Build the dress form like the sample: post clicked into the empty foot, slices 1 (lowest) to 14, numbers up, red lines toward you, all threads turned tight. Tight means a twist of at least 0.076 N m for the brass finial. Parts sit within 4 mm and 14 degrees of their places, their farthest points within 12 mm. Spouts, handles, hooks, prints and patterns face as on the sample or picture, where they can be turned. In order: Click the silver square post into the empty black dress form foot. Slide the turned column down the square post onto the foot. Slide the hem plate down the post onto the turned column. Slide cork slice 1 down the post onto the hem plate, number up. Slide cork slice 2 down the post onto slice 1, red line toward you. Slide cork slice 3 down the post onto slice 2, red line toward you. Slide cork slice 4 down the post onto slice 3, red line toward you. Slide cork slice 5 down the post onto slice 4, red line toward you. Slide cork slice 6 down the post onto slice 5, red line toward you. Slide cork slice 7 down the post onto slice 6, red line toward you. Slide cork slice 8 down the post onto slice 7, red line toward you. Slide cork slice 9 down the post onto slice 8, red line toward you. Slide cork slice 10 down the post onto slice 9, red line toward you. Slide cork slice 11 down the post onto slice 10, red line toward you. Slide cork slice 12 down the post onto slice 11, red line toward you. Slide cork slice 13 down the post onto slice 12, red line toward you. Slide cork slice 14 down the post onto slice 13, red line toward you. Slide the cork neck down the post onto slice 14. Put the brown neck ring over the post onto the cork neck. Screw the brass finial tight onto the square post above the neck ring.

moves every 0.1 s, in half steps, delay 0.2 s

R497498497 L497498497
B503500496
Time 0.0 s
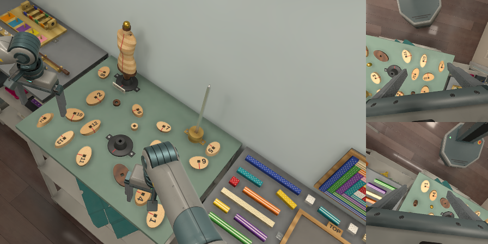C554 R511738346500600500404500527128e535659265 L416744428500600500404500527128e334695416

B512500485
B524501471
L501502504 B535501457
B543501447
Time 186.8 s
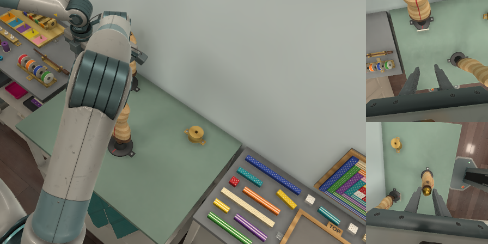C554 R478718430500600500437500422035e481618350 L445743470500600499580500440047e361668469

R506498500501364501500e626572510
R504496499501356501500
R499496499500354500500
R499496499500352500500
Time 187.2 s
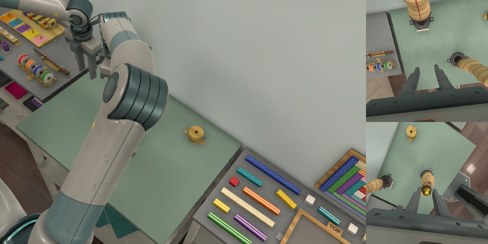C554 R478719429500600500493500400035e501628351 L446743470500600499580500440047e361668469

R500496497500352500500
R503498497501352501500e552554516
R501498496501352501500
R501498496501352501500
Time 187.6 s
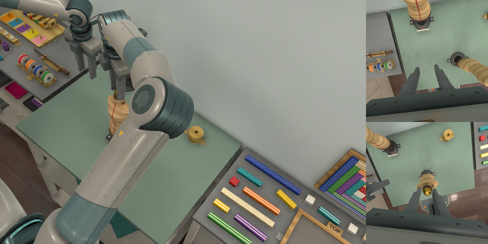C554 R477718430500600499559499419035e509634352 L445743470500600500580500440047e360668469

R499498496500352500500
R500498497500352500500
R500498497500352500500e530554518
R500498497500352500500
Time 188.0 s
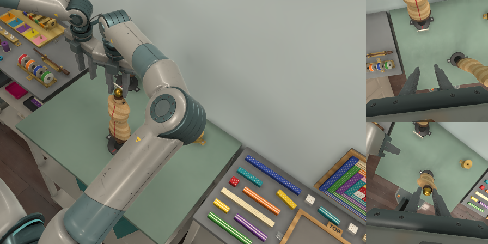C554 R478718429500600500599500486035e516642354 L445743470500600500580500440047e360668469

R500498497500352500500
R500498497500352500500e523546517
R500498497500354500500e516534513
R501498496500354500500
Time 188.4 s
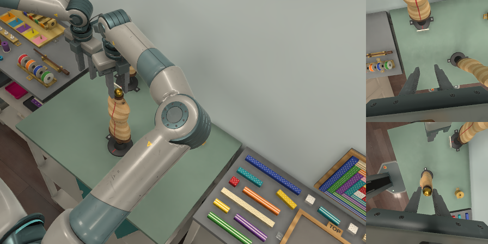C554 R478718430500600500572500569035e522652357 L445743470500600499580500440047e360668469

R500498497500354500500
R500498497500354500500e514542517
R500498497500352500500
R500498497500352500500
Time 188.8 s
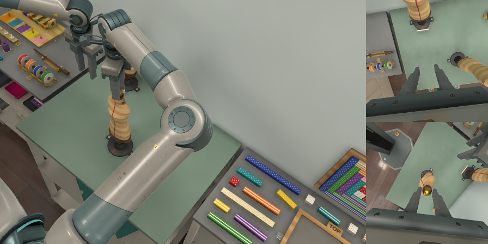C554 R478718430500600500511500599035e524656358 L445743470500600499580500440047e360668469

R500498497500350500500e510542518
R500498497500350500500
R500498497500352500500
R500498497500384500500
